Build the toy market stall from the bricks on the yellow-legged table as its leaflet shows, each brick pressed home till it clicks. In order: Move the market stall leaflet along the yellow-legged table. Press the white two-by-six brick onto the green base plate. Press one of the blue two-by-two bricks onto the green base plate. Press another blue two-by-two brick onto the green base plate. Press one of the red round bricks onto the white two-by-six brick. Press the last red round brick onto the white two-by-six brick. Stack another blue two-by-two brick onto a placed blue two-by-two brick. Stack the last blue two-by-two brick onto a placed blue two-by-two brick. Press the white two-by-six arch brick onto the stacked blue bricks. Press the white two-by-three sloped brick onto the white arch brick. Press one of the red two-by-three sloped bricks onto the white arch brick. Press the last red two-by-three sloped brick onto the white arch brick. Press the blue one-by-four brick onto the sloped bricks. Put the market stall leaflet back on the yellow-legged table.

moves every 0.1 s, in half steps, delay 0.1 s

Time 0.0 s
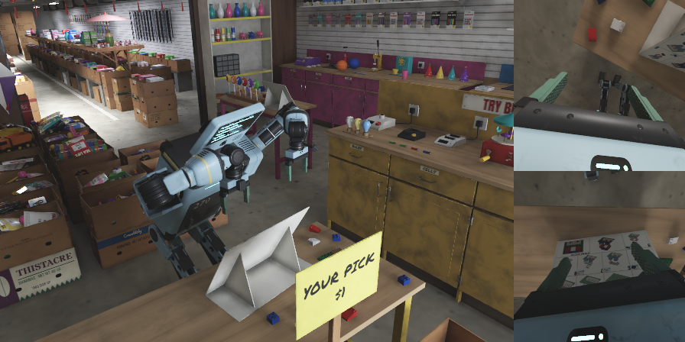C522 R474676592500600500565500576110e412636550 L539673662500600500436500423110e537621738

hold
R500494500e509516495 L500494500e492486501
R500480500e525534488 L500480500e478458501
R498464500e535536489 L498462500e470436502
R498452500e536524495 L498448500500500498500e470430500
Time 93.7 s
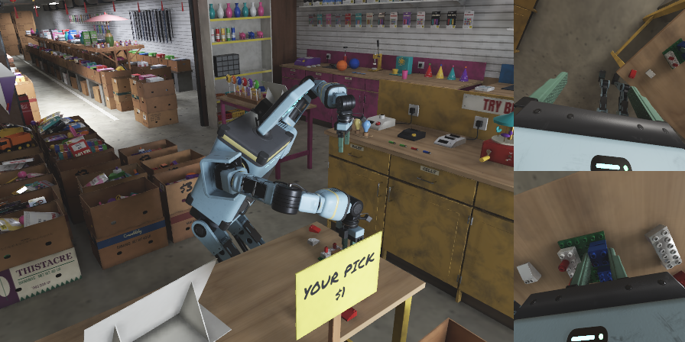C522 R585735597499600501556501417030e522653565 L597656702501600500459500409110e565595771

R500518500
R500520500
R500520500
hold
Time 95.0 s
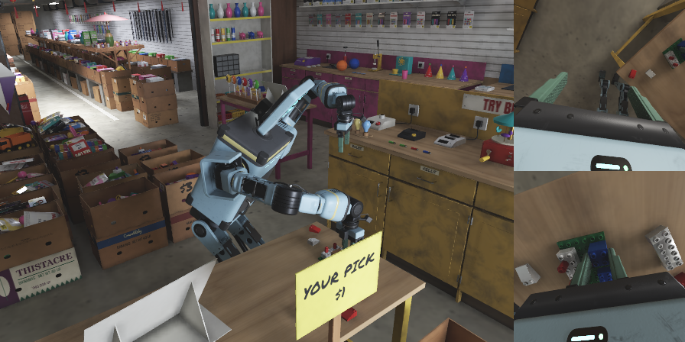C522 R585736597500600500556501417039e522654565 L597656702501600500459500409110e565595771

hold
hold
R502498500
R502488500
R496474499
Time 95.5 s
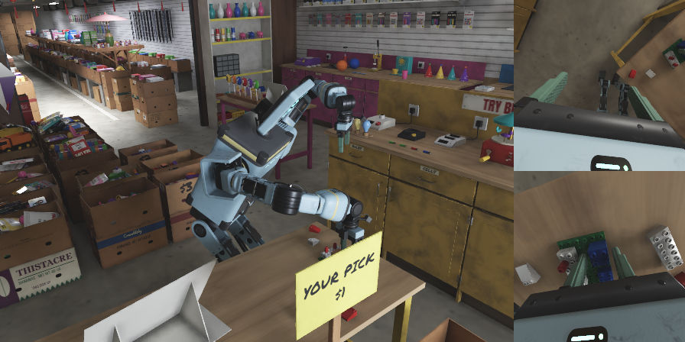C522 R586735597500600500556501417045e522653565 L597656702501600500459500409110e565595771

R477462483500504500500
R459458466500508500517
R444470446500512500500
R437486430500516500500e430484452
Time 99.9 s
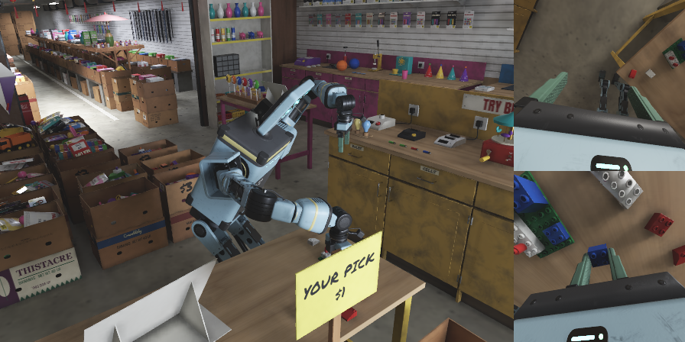C522 R569731569500600500540500408030e500650549 L597656702501600500459500409110e565595771

R513502573502482502500
R509506559500484502500e533498519
R508510539500490500500e524498515
R505508521
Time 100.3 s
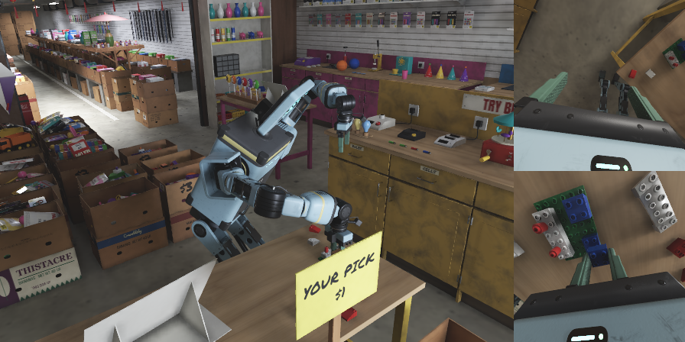C522 R572731587499600500554500416030e509650554 L597656702501600500459500409110e565596771

R501506508502498500500
hold
hold
hold
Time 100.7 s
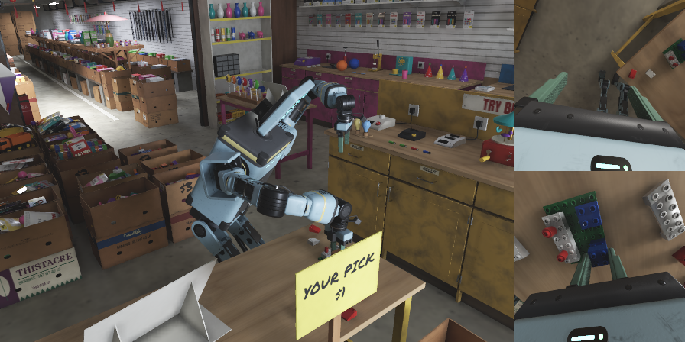C522 R572732588499600501555501417030e509650555 L597656702501600500459500409110e565596771

R500508500
R500516500500498500500
R500516502
R502514500
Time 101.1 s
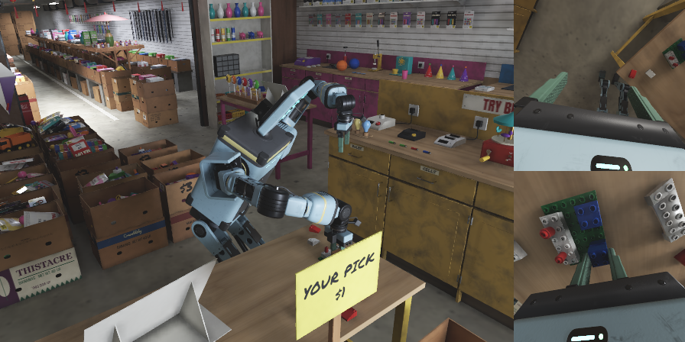C522 R572735589499600501556501417030e510651555 L597656702501600500459500409110e565596771

R502514500
R500516500
R500520500
R500520500
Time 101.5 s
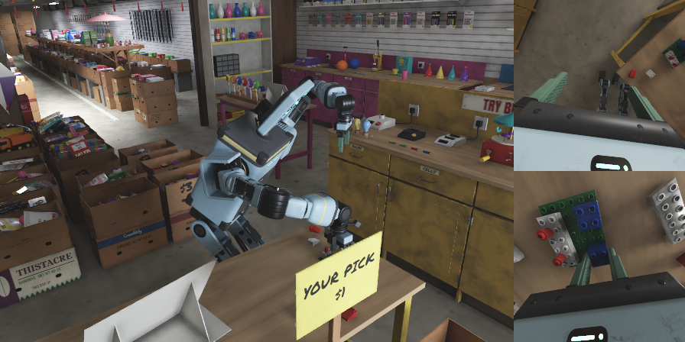C522 R572736589500600501556501417030e510652555 L597656702501600500459500409110e565596771

hold
R500518498
R500510500
R500502500
R500500500
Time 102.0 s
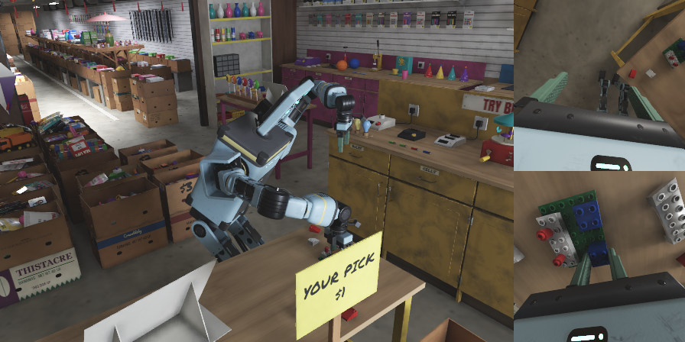C522 R572736589500600501556500417030e510652555 L597656702501600500459500409110e565596771

hold
hold
R500500500498500500515
hold
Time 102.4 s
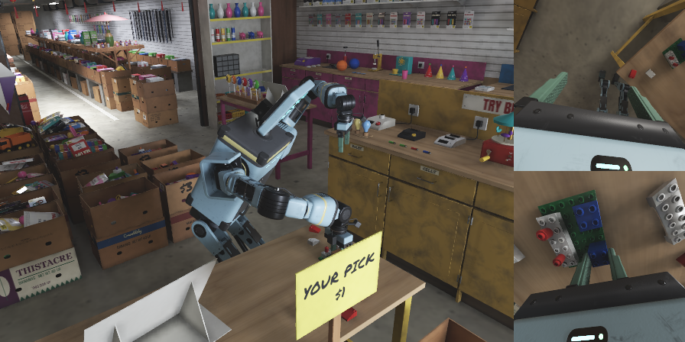C522 R572736589500600500556500417030e510652555 L597656702501600500459500409110e565596771

hold
hold
R500492500
R500482500
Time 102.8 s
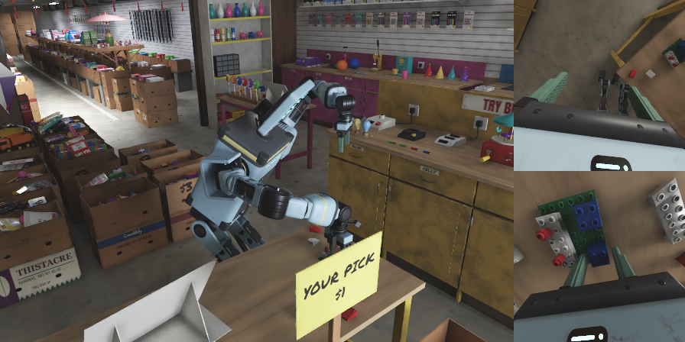C522 R572735589499600500556500417045e510652555 L597656702501600500459500409110e565596771

R506464499500498500500
R518444499500494500500
R540440496500486500517
R565456490500476500500e539486529
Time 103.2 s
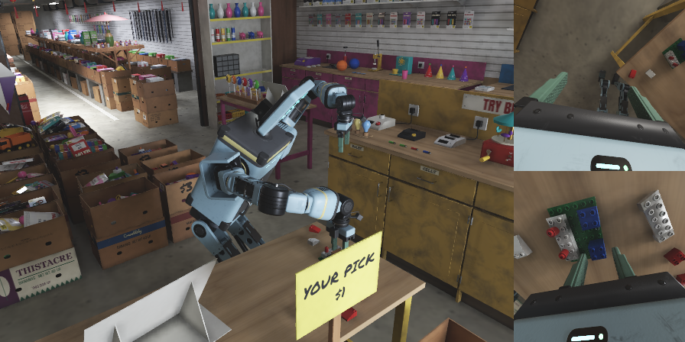C522 R577725588500600500560500420047e511648556 L597656702501600500459500409110e565596771

R576482479500470500500e548500535
R574502465500468500500e543514534
R561520451500466500500e532526528
R547534436500466500500e526532523
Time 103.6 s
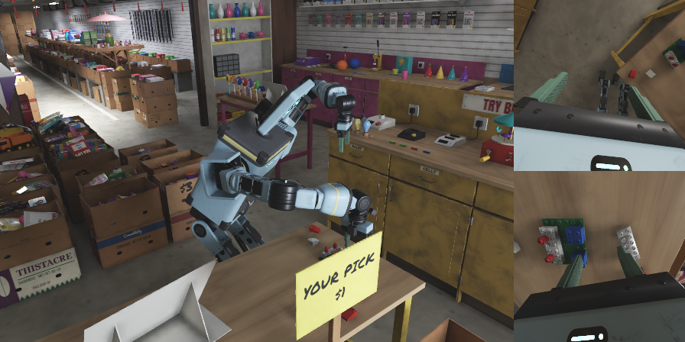C522 R592724581499600500577501437062e520650563 L597656702501600500459500409110e565595771

R535536434500472498500
R522534442500478498500
R512528456500484498500
R506520473
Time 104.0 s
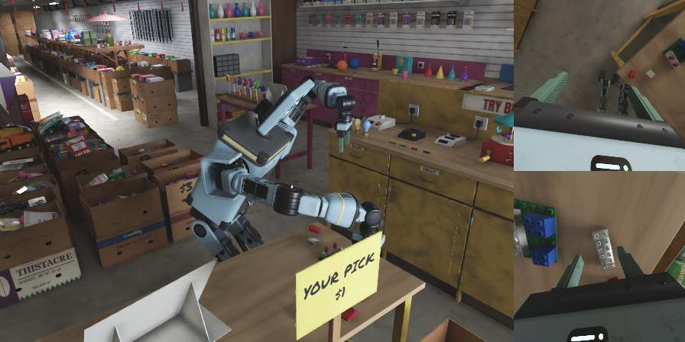C522 R597731570500600501587501450062e523655566 L597656702501600500459500409110e565595771

R502512486498496500500
hold
hold
hold
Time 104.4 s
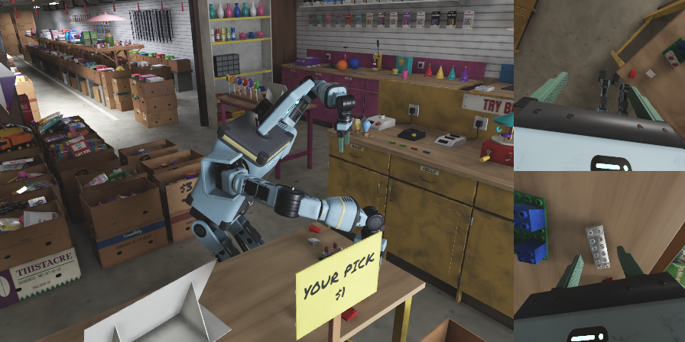C522 R598733567500600500588500453062e524658567 L597656702501600500459500409110e565595771

R500516498500502498500
R497532496500504498483
R495540495
R497536496
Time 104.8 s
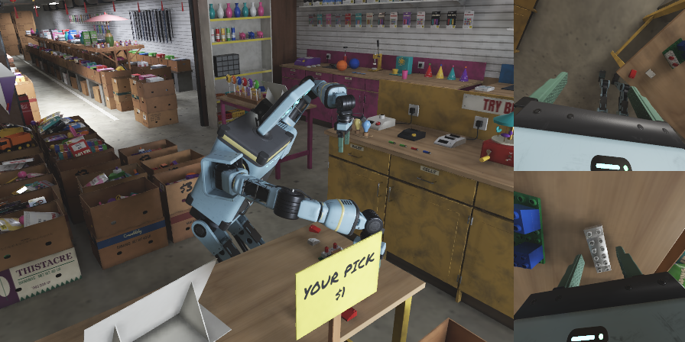C522 R597738566500600500587500451045e524660567 L597656702501600500459500409110e565595771

R500526500
R500514502
R500506502
hold
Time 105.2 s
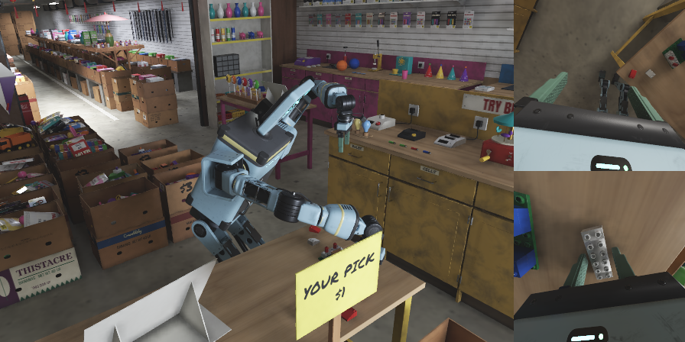C522 R597742566500600500587499451045e524663568 L597656702501600500459500409110e565595771

R500500500
R500500500500500500460
R500500500500500500460
R500500500502500500460
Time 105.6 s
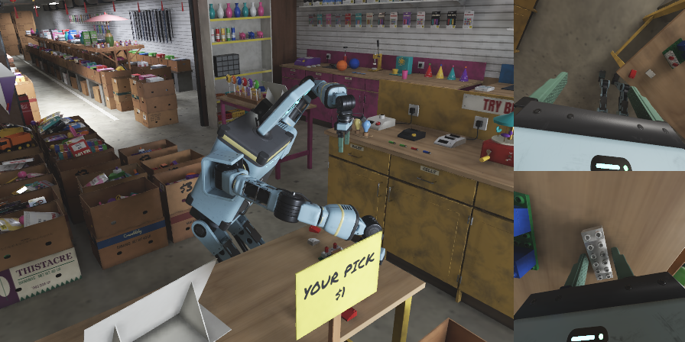C522 R597742566500600500587499451031e524663567 L597656702501600500459500409110e565595771

R500500500502500500469
R500502500500500500500
hold
hold
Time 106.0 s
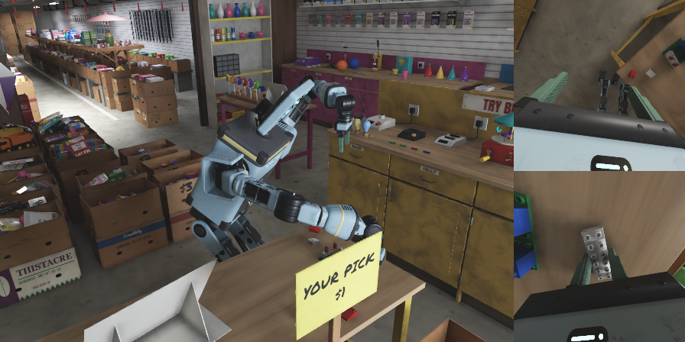C522 R597742566500600500587500451030e524663568 L597656702501600500459500409110e565595771

hold
R500490500
R498476502500502500500
R492456511500508500500
R481444525500514500500
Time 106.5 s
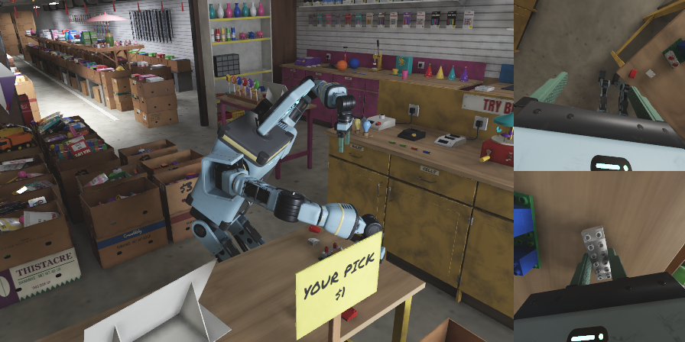C522 R597740566500600500587500451030e524661567 L597656702501600500459500409110e565595771

R472442541500520500500
R463450552500526502500
R460462558500530502500
R458472561500530502500e480464487
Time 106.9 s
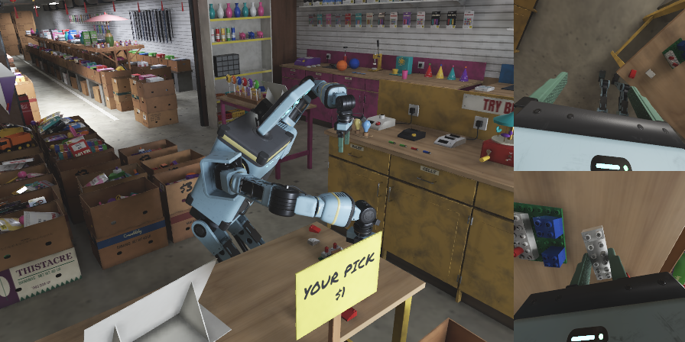C522 R590727576500600499577499436030e517651561 L597656702501600500459500409110e565595771

R458482559502530502500
R462490556502530502500
R468504547500526502500
R475514538500518502500
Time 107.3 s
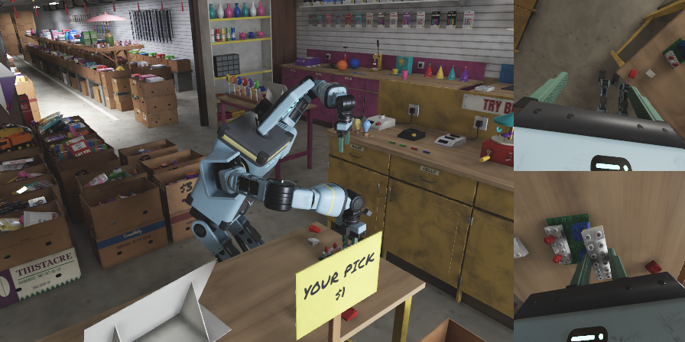C522 R582724589500600500561500421030e515647559 L597656702501600500459500409110e565595771

R485518522500510500500
R493518509500504500500
R498512502
hold
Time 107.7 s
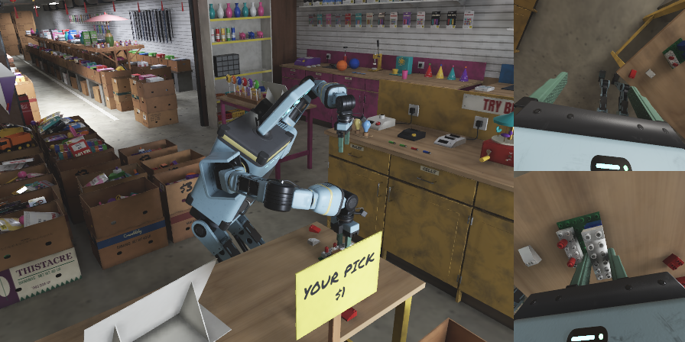C522 R579727593499600500556500417030e515648559 L597656702501600500459500409110e565595771

hold
hold
R502508500
R502516502
R500518502
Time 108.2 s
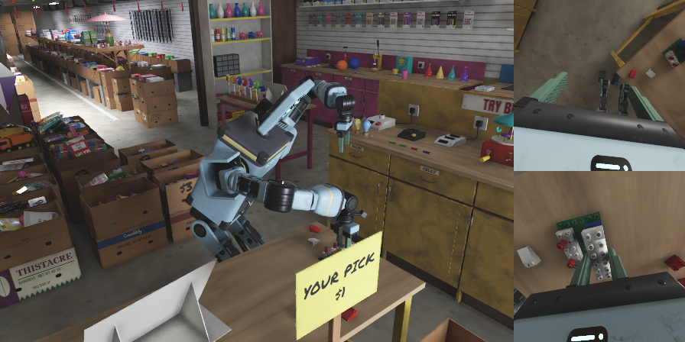C522 R579729593499600500556500417030e516649559 L597656702501600500459500409110e565595771

R500514502
R500514500
R500520500
R500522500
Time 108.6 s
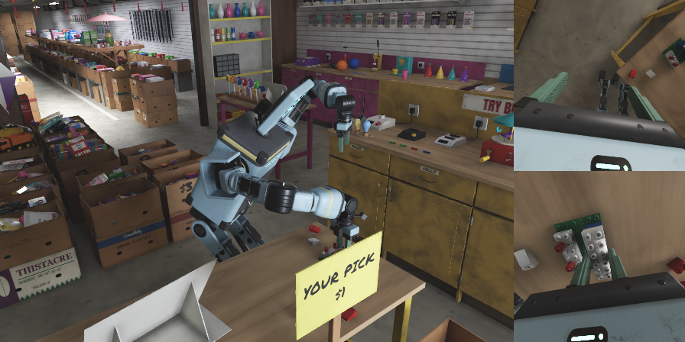C522 R579731593499600500556500417030e516650560 L597656702501600500459500409110e565595771

R500522500
hold
hold
R500512500
R500504500
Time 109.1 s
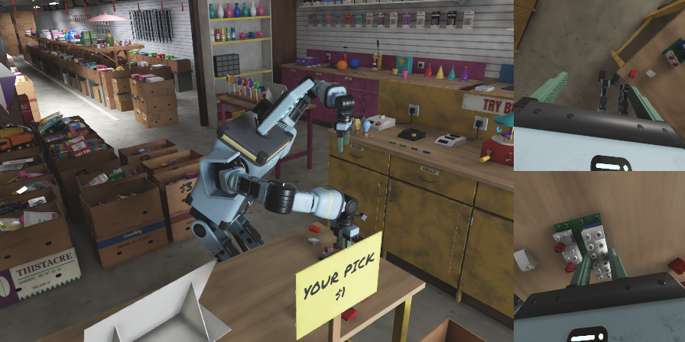C522 R579731593500600500556500417030e516650560 L597656702501600500459500409110e565595771

R500502500
hold
hold
R500502500500500500515
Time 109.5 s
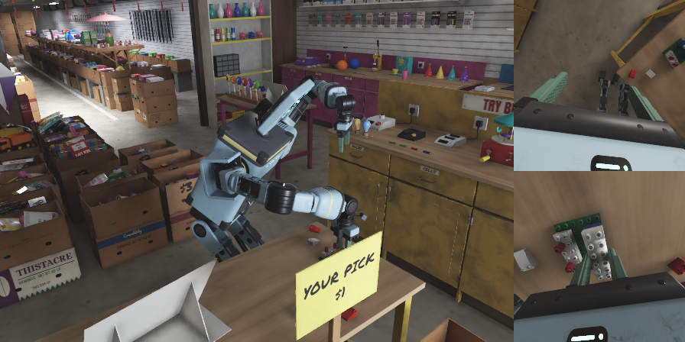C522 R579731593500600500556500417030e516650560 L597656702501600500459500409110e565595771

hold
hold
hold
R500492500
R500482500
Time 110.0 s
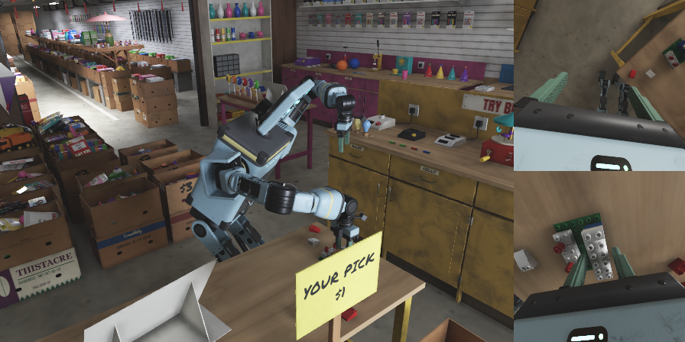C522 R579731593499600500556500417045e516650560 L597656702501600500459500409110e565595771

R498460502
R493436509
R483426525500498500517e490454497
R467436549500494500500
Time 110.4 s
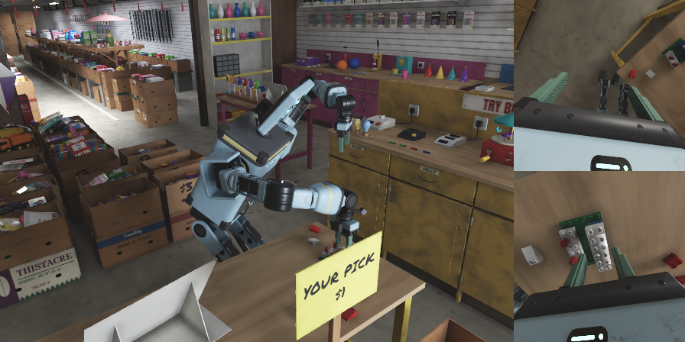C522 R578720595500600500556500417045e514644559 L597656702501600500459500409110e565595771

R453464567500494500500
R447496579500494502500
R447522581500492502500
R447538581500492500500
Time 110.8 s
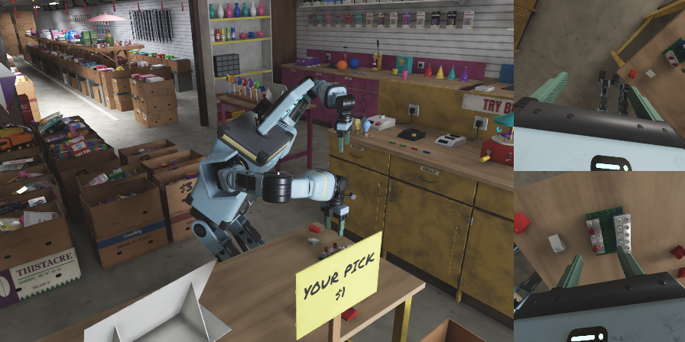C522 R570714607500600500559500419062e514640559 L597656702501600500459500409110e565595771

R450548576500494500500e527512520
R454554569500494500500e532516524 Le500504502
R458552561e532522526
R467546549502496500500
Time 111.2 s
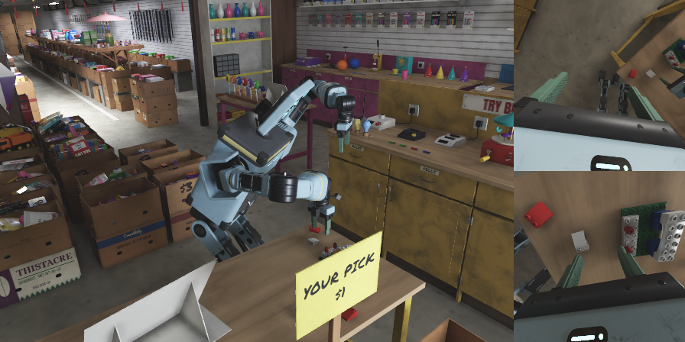C522 R559724624500600499563500423062e520643564 L597656702501600500459500409110e565596771

R477536536
R485526522
R493514509
R498506502500498500500
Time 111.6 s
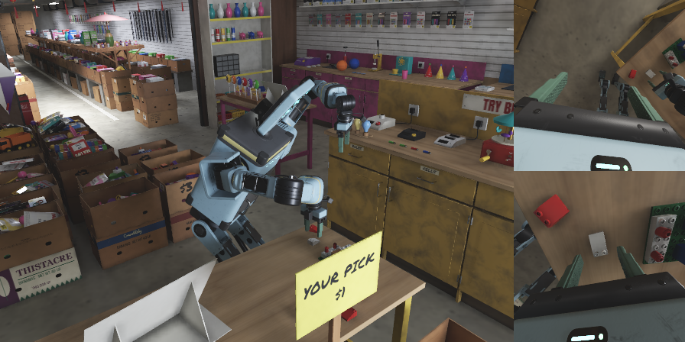C522 R553732632500600500565500424062e524648568 L597656702501600500459500409110e565596771

hold
hold
R502516498
R501532496500502500483
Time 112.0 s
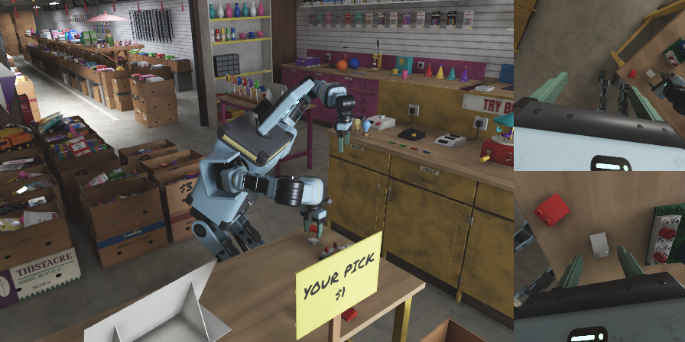C522 R553733632500600500565500424062e524648568 L597656702501600500459500409110e565596771

R501538496
R500536498
R500528500
R500516500
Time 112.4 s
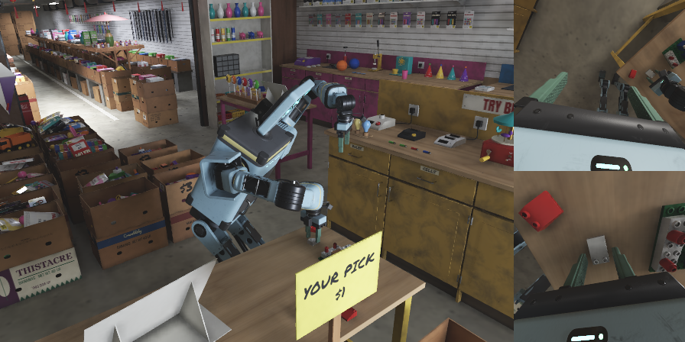C522 R553741631500600500565500424045e525654568 L597656702501600500459500409110e565596771

R502506500
hold
hold
R500500500500500500460
R500500500500500500460
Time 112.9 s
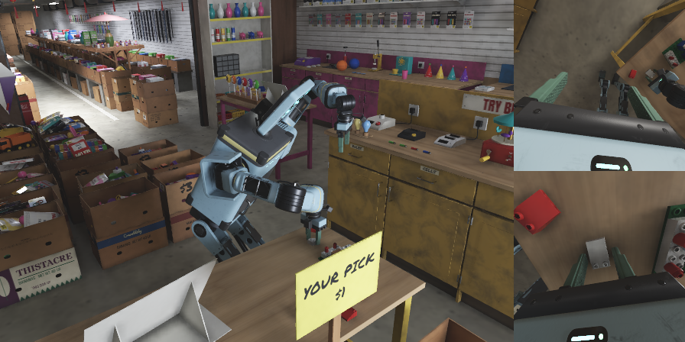C522 R553742631500600500565500424045e525654568 L597656702501600500459500409110e565596771

R500500500500500500460
R498500500500500500469
hold
R500500500
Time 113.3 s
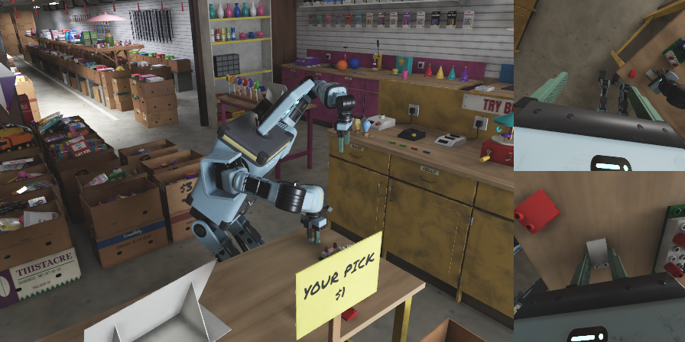C522 R553742631500600500565500424030e525654568 L597656702501600500459500409110e565596771

hold
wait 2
R500486498500498500500
R503468495500494500500
R517450477500476500500e486458488
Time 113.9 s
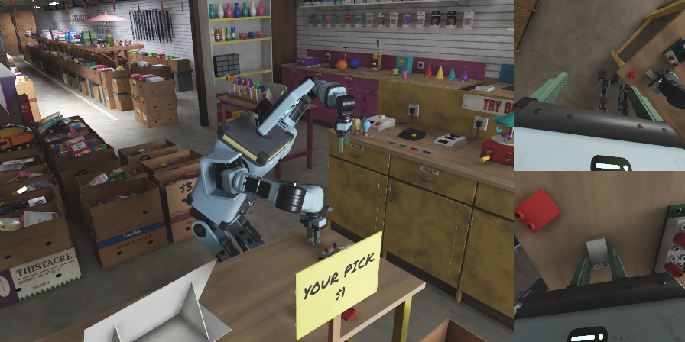C522 R553740631500600500566500424030e525652568 L597656702501600500459500409110e565596771

R528440457500454500500
R536442444500440500500
R540452440500434502500
R541462437500430502500
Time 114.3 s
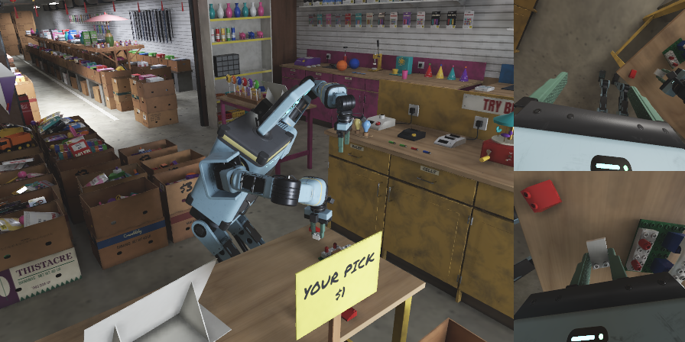C522 R560728622500600500588500452030e519644563 L597656702501600500459500409110e565596771

R543468437500428500500
R543472437498430500500e484490486
R543476437498430500500e489492492
R541484437500430500500e491500493
